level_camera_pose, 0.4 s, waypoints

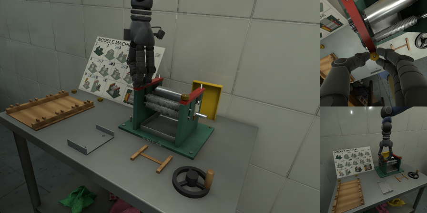R -56 194 622, -1 100 0, 51 1 -86, 13, tips 0 -20 176, 15 16 178, -15 17 178. Camera 1193, 4 42 91, 100 -8 0
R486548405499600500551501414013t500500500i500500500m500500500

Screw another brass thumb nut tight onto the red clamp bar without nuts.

R487549406500600500477500403000t500509497i500495498m500493498
